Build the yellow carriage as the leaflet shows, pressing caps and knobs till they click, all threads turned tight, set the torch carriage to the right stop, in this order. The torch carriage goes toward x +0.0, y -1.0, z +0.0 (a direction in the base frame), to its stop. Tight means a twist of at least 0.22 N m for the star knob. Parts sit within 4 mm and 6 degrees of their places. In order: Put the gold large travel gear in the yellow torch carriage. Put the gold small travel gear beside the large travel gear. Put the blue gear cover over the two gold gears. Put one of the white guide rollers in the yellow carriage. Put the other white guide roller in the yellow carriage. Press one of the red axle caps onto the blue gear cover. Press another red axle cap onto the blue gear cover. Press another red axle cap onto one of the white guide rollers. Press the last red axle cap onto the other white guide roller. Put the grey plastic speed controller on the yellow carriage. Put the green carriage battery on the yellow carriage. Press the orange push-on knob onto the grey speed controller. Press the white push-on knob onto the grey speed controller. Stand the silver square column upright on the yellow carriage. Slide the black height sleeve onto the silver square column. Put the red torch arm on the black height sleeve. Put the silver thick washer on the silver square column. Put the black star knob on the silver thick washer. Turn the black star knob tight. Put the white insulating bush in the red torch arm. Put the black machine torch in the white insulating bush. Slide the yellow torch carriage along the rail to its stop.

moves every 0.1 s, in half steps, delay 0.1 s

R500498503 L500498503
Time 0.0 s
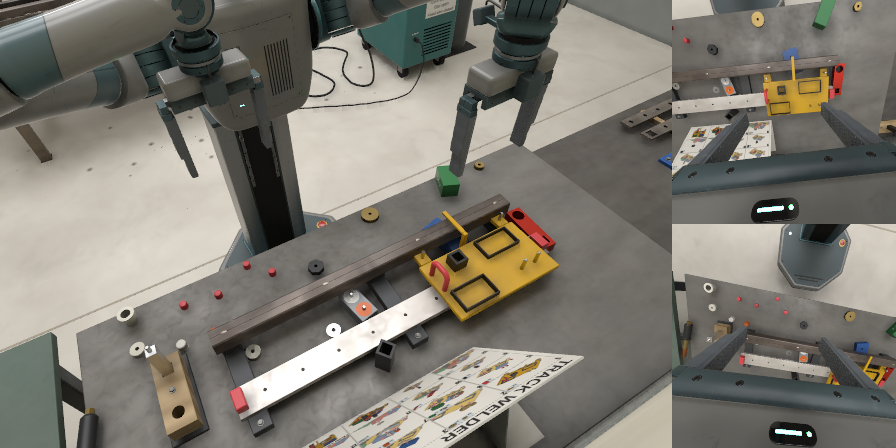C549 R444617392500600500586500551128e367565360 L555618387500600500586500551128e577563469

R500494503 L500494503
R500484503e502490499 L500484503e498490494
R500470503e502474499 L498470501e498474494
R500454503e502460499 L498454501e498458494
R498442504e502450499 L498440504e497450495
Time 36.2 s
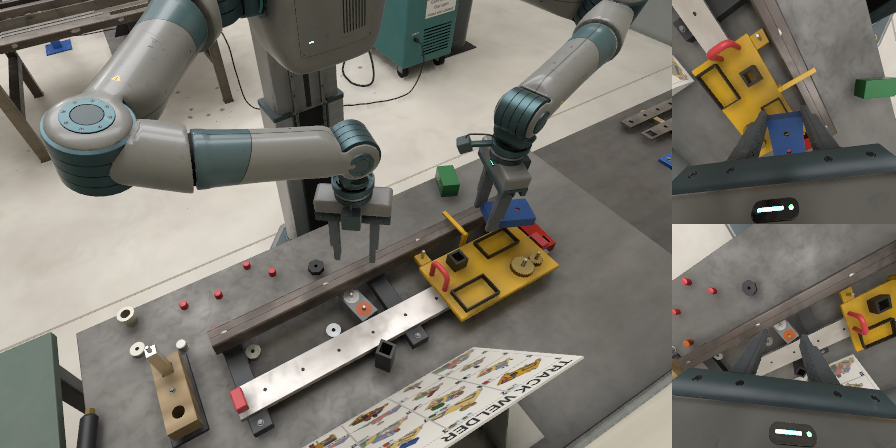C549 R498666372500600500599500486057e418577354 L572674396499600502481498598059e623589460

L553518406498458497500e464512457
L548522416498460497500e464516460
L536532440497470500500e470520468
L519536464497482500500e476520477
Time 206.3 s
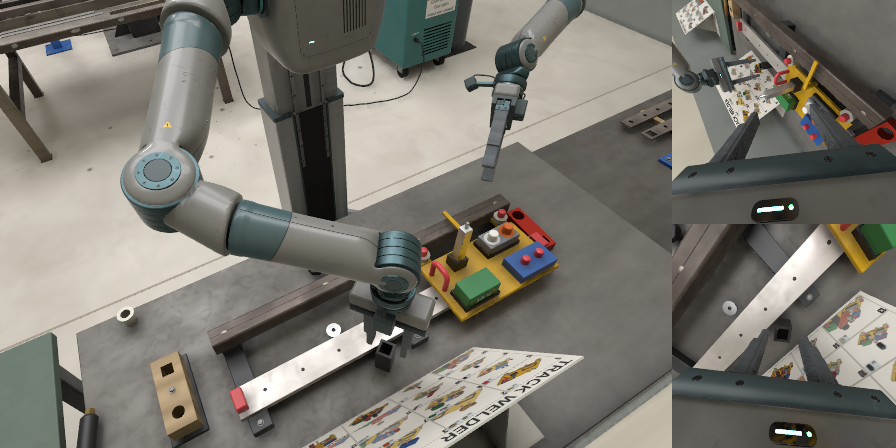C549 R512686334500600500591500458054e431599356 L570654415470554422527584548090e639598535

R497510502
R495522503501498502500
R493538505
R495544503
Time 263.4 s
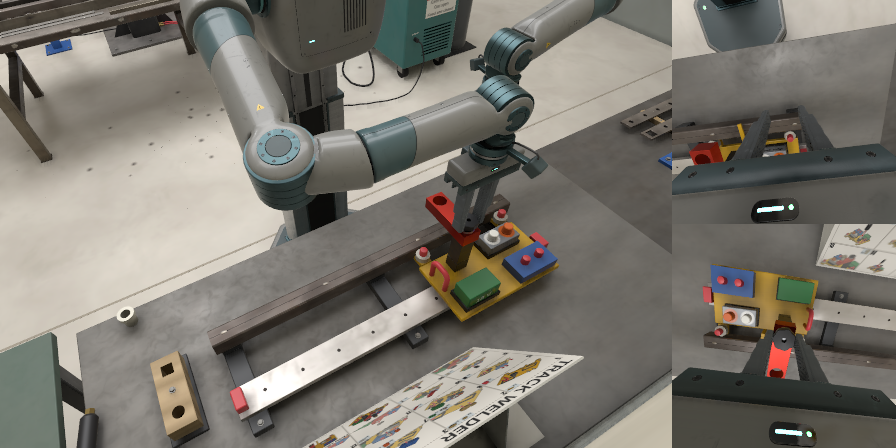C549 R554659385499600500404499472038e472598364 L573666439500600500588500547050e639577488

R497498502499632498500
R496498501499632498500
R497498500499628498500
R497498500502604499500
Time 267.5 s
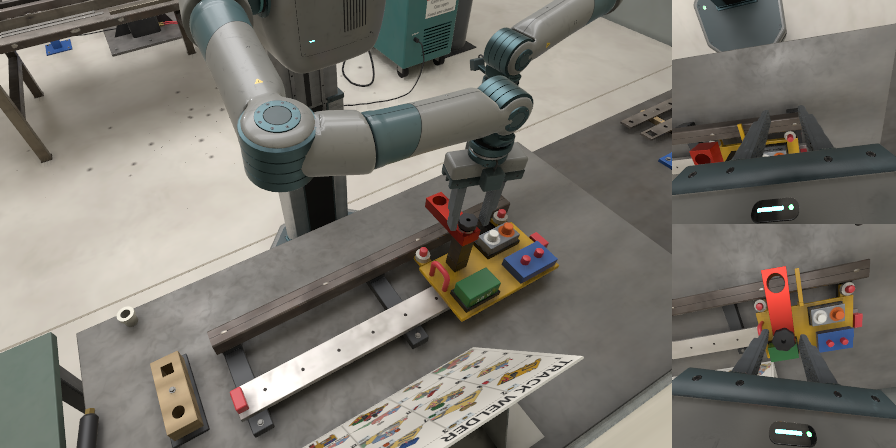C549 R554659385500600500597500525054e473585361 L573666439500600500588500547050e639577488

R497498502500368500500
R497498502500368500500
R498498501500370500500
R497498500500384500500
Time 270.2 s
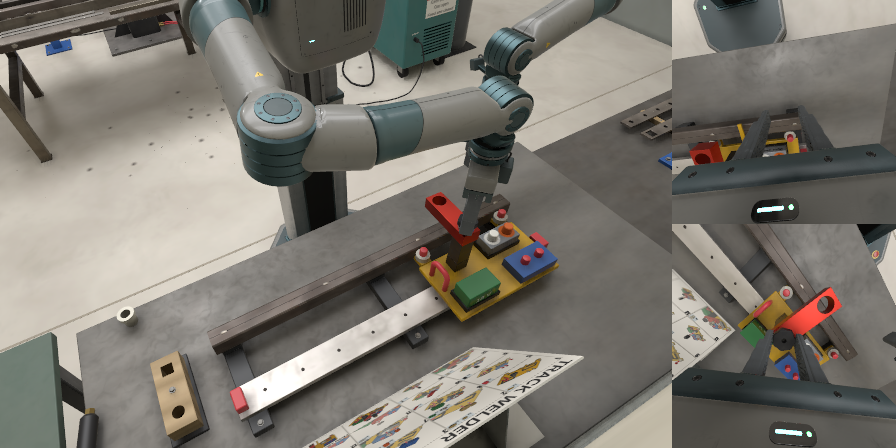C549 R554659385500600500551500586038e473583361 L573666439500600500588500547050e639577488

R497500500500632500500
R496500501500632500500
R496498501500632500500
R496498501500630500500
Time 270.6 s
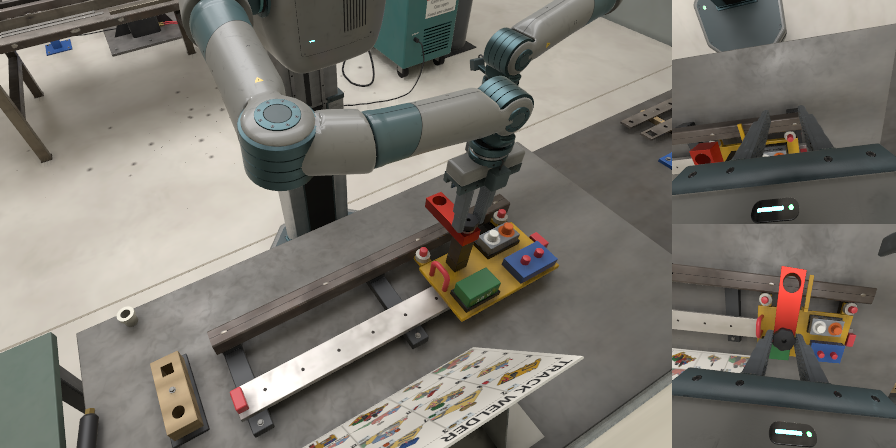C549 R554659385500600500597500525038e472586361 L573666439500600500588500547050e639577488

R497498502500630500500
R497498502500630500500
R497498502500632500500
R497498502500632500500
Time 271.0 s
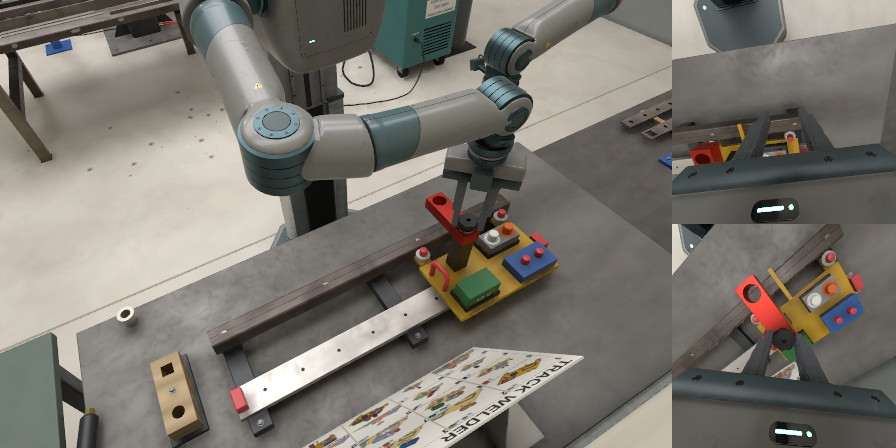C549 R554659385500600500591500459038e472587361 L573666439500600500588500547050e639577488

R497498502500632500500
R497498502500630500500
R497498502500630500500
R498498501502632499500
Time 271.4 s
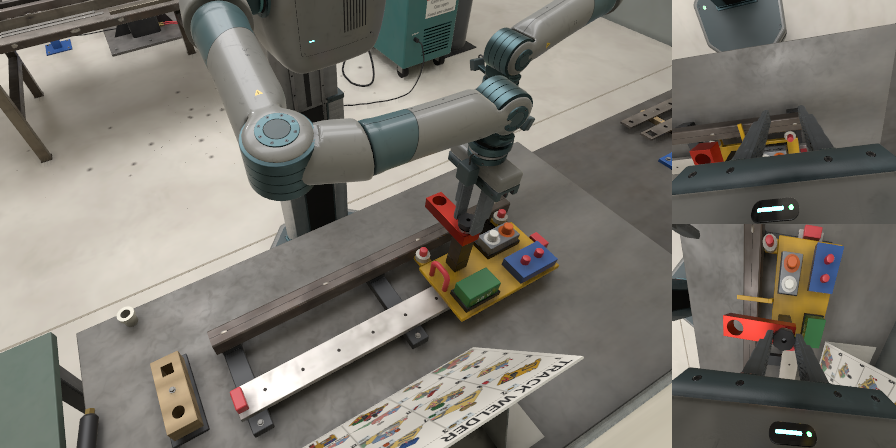C549 R554659385500600499527499404038e472591362 L573666439500600500588500547050e639577488

R498498501502632499500
R498498501502632499500
R497498502500630500500
R497498502500630500500
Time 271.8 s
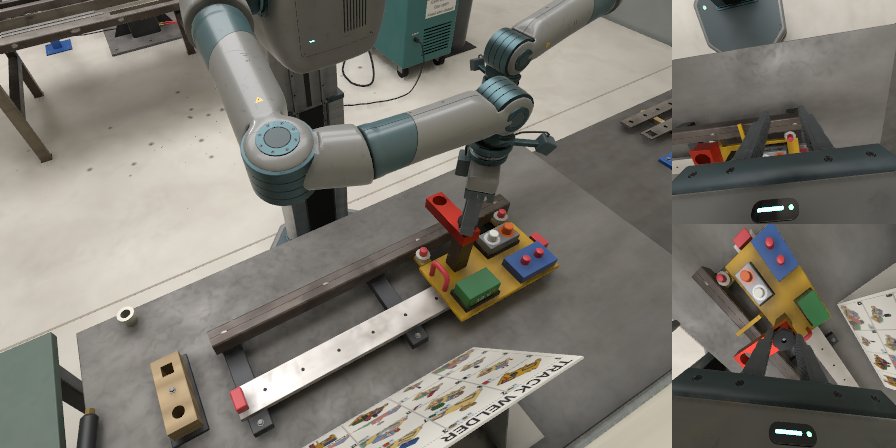C549 R554659384500600499452499413038e472595363 L573666439500600500588500547050e639577488

R497498502500630500500
R498498501502632499500
R497498502500632497500
R497498502499632498500
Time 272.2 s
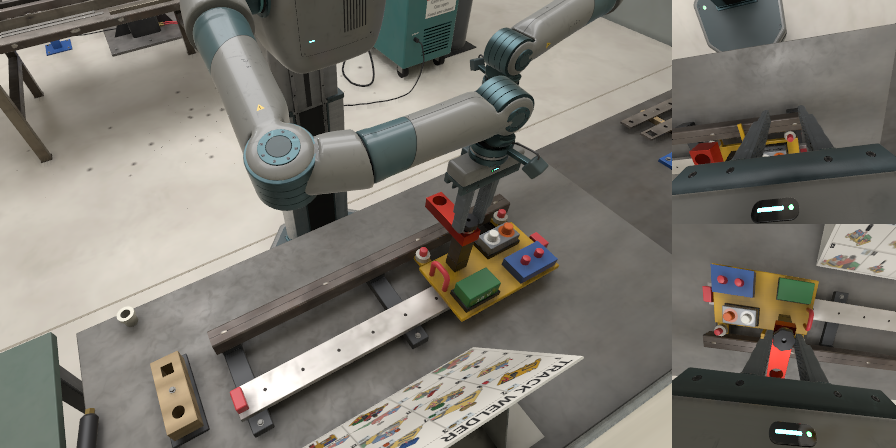C549 R554659385499600500404499471038e472599364 L573666439500600500588500547050e639577488

R498498501500630500500
R498498501500630500500e503522508
R497498500500626500500
R496498501499606498500
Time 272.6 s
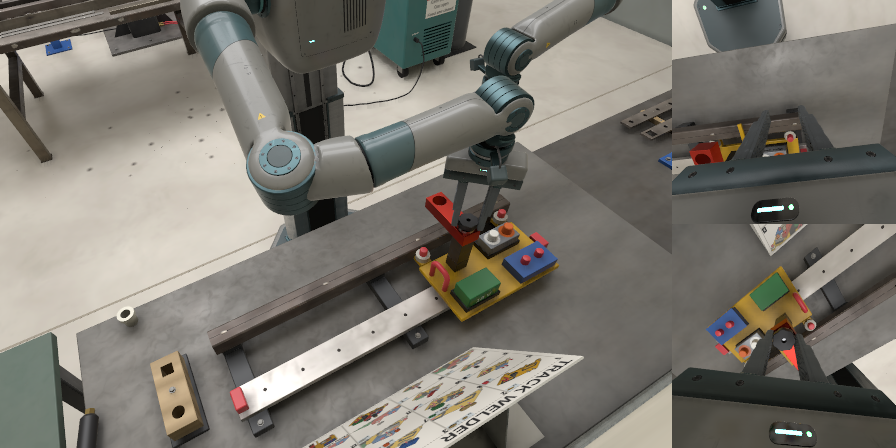C549 R554659385499600500411500546038e473603365 L573666439500600500588500547050e639577488

R496500501500576500500
R496500501500544500500
hold
hold
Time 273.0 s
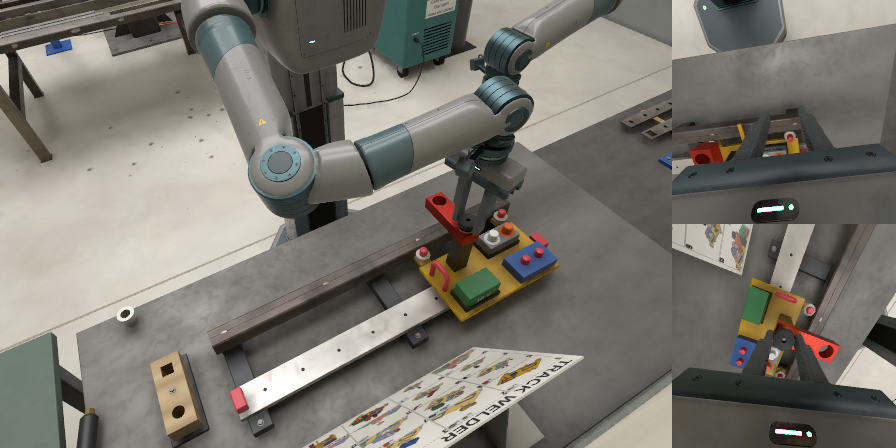C549 R554659385500600500438500578038e472605365 L573666439500600500588500547050e639577488

hold
hold
R498500501500500500516
hold
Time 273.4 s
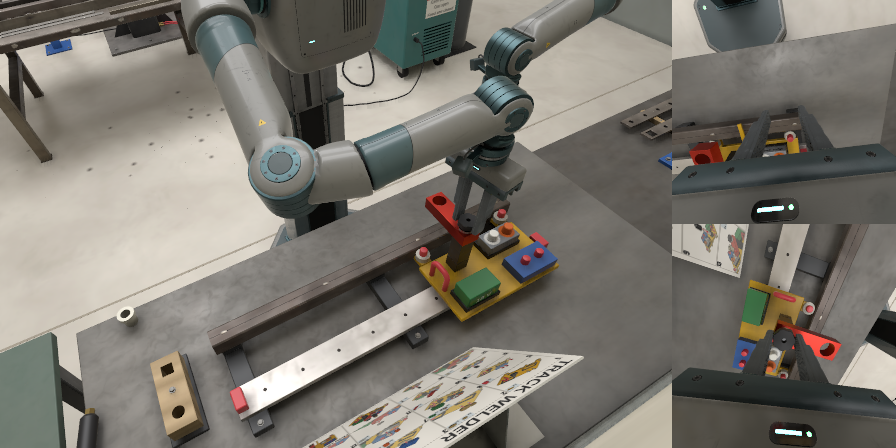C549 R554659385500600500440500580038e472605366 L573666439500600500588500547050e639577488

R498498501
hold
R496496501500492500500
R496498501500476500500
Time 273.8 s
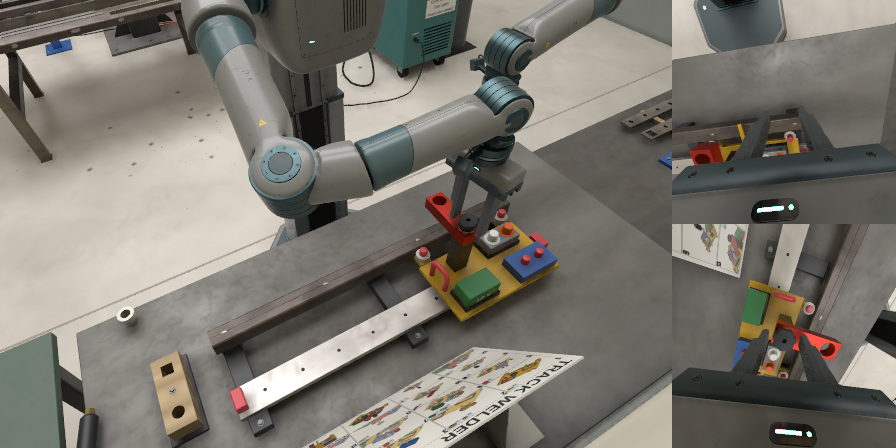C549 R554659385500600500440500580054e473605366 L573666439500600500588500547050e639577488

R496498501500448500500
R498498501500414500500
R498498501500388500500
R498498501500374500500
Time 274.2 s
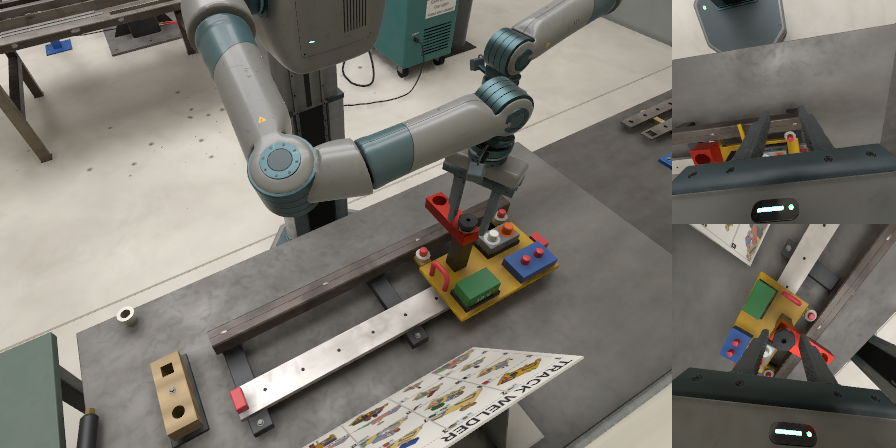C549 R554659385499600500412500547054e473602365 L573666439500600500588500547050e639577488

R496498501500370500500
R496496501502370499500
R496496501502370499500
R498498501500370500500
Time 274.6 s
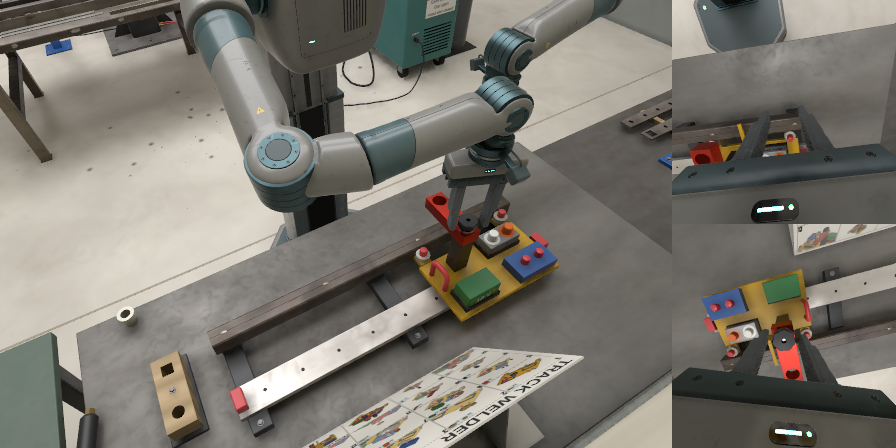C549 R554659385500600500404500472054e472598363 L573666439500600500588500547050e639577488

R498498501500368500500
R498498501500368500500
R498498501500368500500
R497498500500370500500
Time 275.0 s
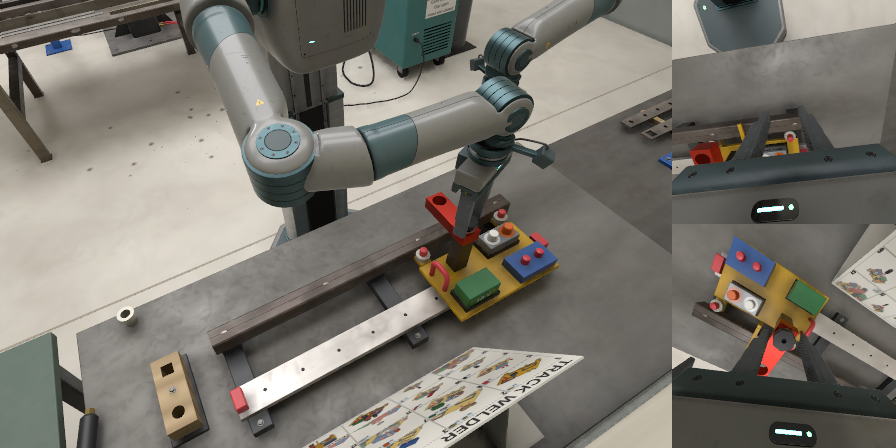C549 R554659385500600500443499418054e472594362 L573666439500600500588500547050e639577488

R496498501501370502500
R496498501501370502500
R497498502500370500500
R497498502502368499500
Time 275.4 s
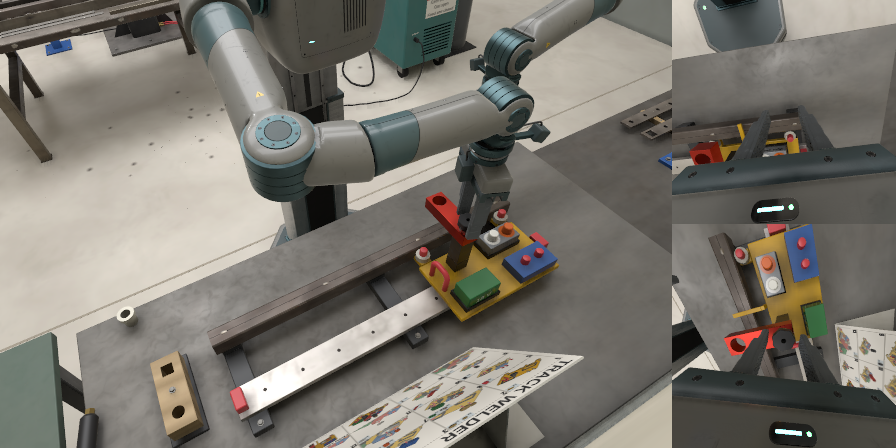C549 R554659385499600499526500404054e473590362 L573666439500600500588500547050e639577488

R497498502502368499500
R497498500501368502500
R497498500500370500500
R498498501500370500500
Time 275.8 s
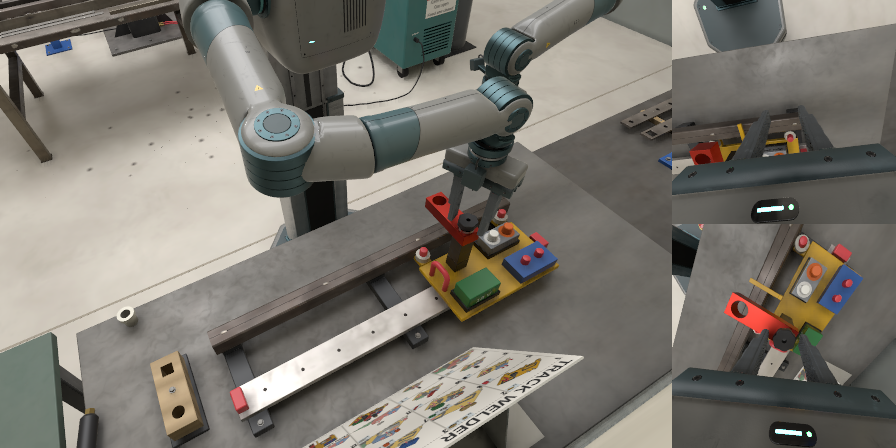C549 R554659385500600500587500450054e473587361 L573666439500600500588500547050e639577488

R497498502500370500500
R496496501500370500500
R497496500500370500500
R497498500501368502500
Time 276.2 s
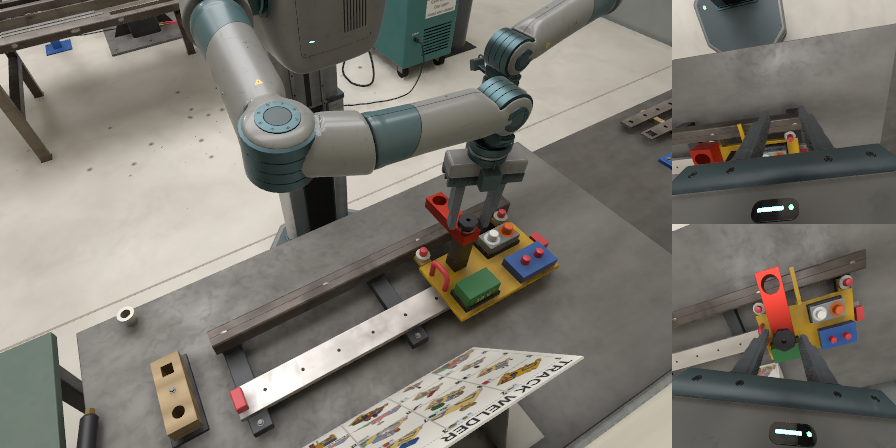C549 R554659385500600500599500515054e473585361 L573666439500600500588500547050e639577488

R498500501501368502500
R497498502500368500500
R497498502500370500500
R496498501500370500500
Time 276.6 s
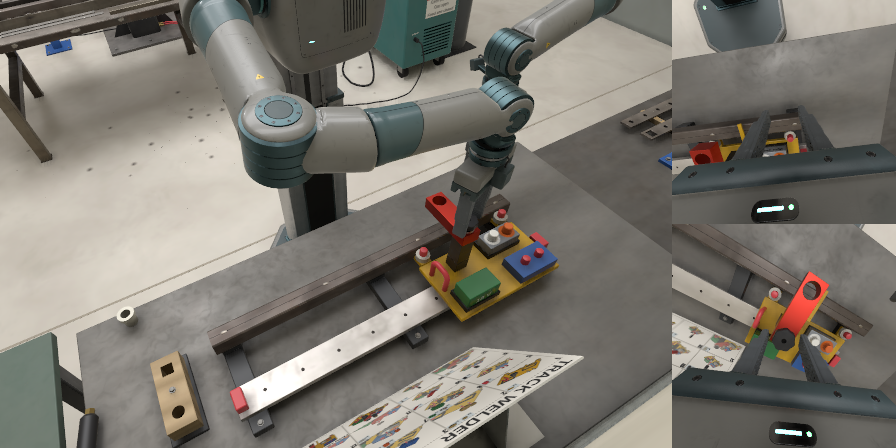C549 R554659385500600500552500586054e473583361 L573666439500600500588500547050e639577488

R497498500500384500500
R497498500500410500500
R498498501500442500500
R497498502500470500500
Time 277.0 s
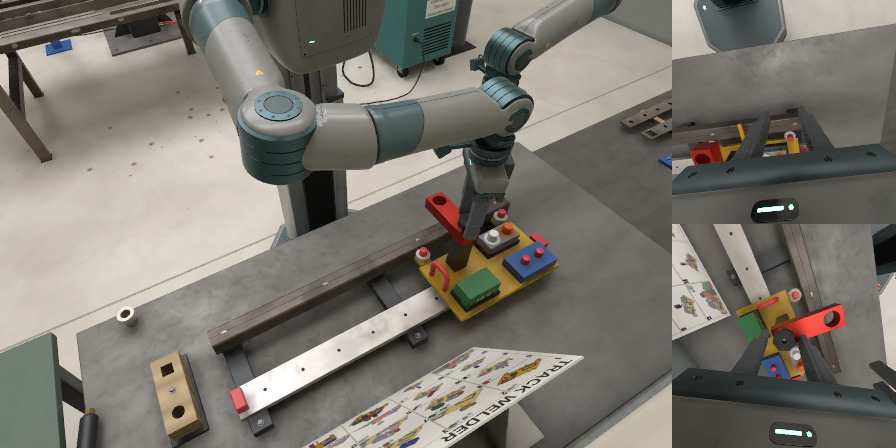C549 R554659385500600500496500600054e473581361 L573666439500600500588500547050e639577488

hold
hold
hold
R497498500500500500460
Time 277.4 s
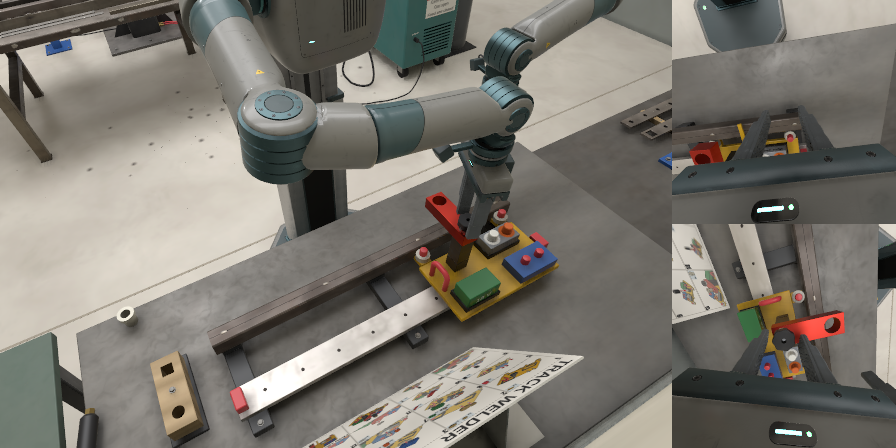C549 R554659385500600500491500600054e473581361 L573666439500600500588500547050e639577488

R497498500500500500460
R498498501500500500460
R498498501500500500490
R498498501500500500490
R497498502500500500490
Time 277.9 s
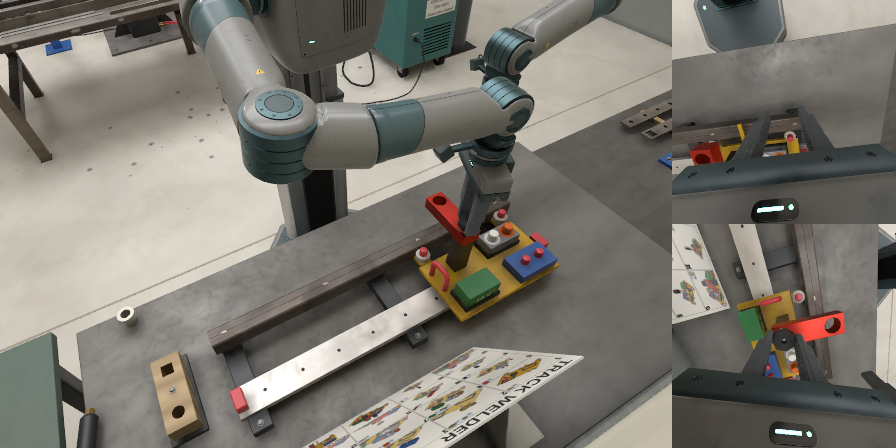C549 R554659385499600500491500600038e473581361 L573666439500600500588500547050e639577488

hold
hold
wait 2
R497500500500516500500
R497500500500538500500
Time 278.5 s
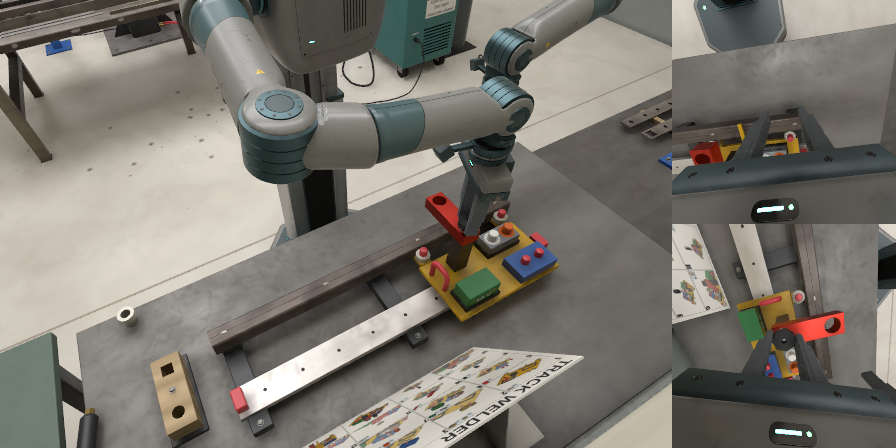C549 R554659385499600500491500600038e473581361 L573666439500600500588500547050e639577488

R497500500500572500500
R496500501499602498500
R496500501499622498500
R497500500499630498500
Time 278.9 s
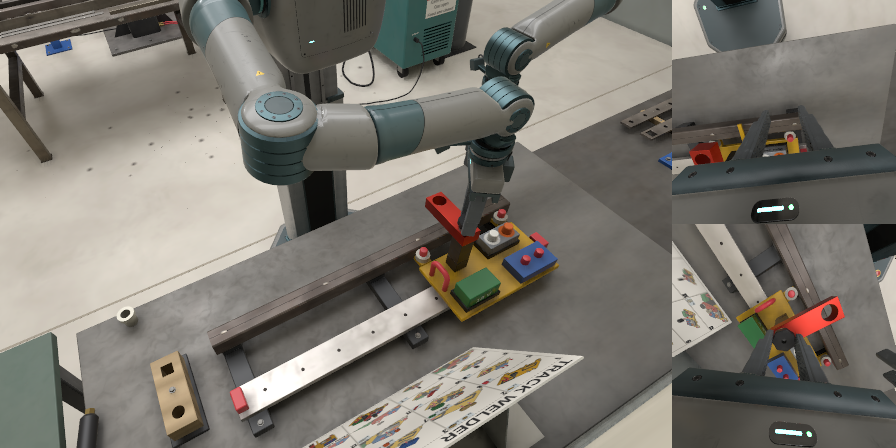C549 R554659385500600500526500597038e473582361 L573666439500600500588500547050e639577488

R497500500500632500500
R497500500500632500500
R497500500500632500500
R496500501500632500500
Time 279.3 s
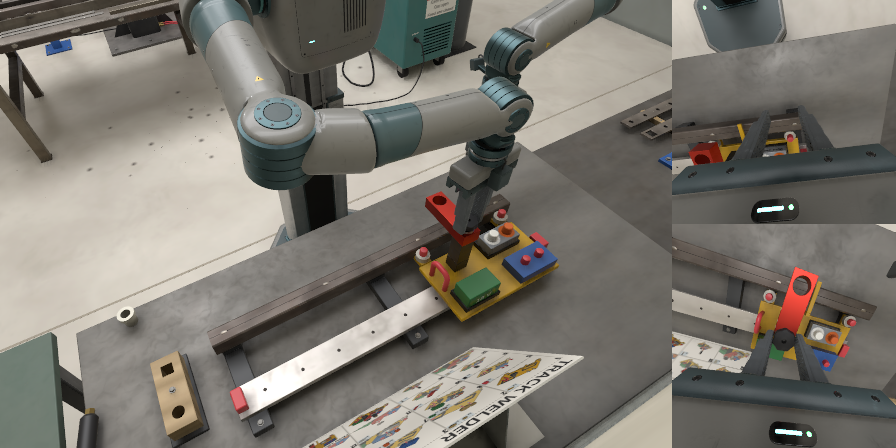C549 R554659385500600500586500551038e473584361 L573666439500600500588500547050e639577488

R496500501500632500500
R497500502500632500500
R497498502500632500500
R497498502500632500500
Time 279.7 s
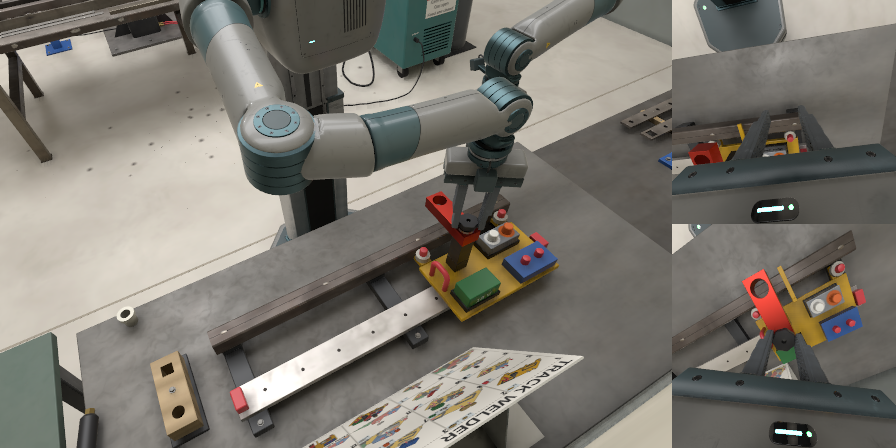C549 R554659385500600500597500476038e472587361 L573666439500600500588500547050e639577488

R497498502500632500500
R496498501500632500500
R497498502500632500500
R497498502500628500500
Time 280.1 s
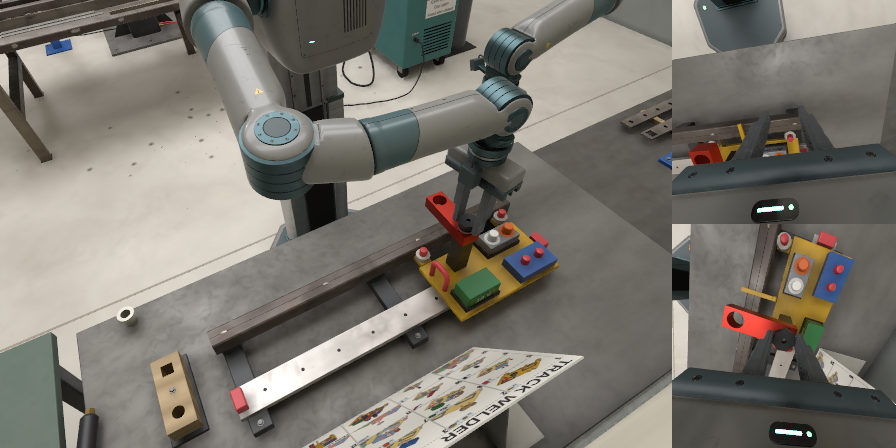C549 R554659384500600499543499410038e472590361 L573666439500600500588500547050e639577488

R497500502500604500500
R497500502502578499500
R497498502502558499500
R497498502502548499500
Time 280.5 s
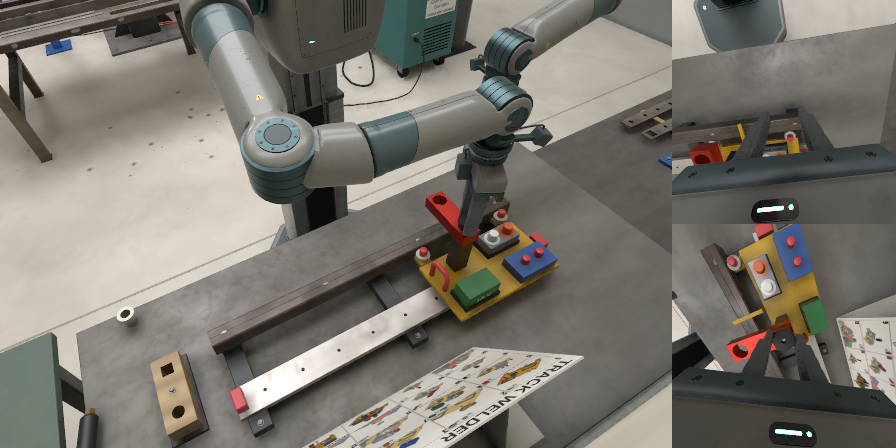C549 R554659384500600499485499401038e472593362 L573666439500600500588500547050e639577488

R497498502503546500500
R497498502503546500500
R497498502500546500500
R497498502500546500500
